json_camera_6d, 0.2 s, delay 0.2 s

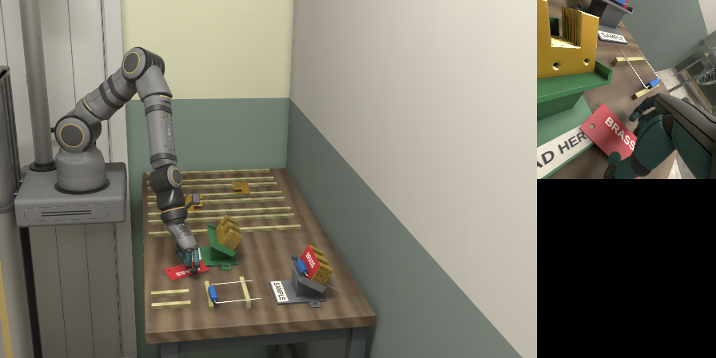R -196 212 1564, -7 89 46, 50 43 -75, 33, tips 13 8 93, 13 71 93, 5 37 62. Base. Camera 1626, 3 -93 -36
{"arm": {"position": [-0.196, 0.212, 1.564], "rotation": [0.865, -0.174, 0.472, 0.498, 0.427, -0.755], "gripper": 0.033, "thumb": [0.013, 0.008, 0.093], "index": [0.013, 0.071, 0.093], "middle": [0.005, 0.037, 0.062]}, "base": [0.000, 0.000, 0.000]}

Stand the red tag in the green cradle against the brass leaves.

{"arm": {"position": [-0.197, 0.216, 1.567], "rotation": [0.865, -0.180, 0.469, 0.498, 0.429, -0.754], "gripper": 0.033, "thumb": [0.013, 0.008, 0.093], "index": [0.013, 0.071, 0.093], "middle": [0.005, 0.037, 0.062]}, "base": [0.000, 0.000, 0.000]}
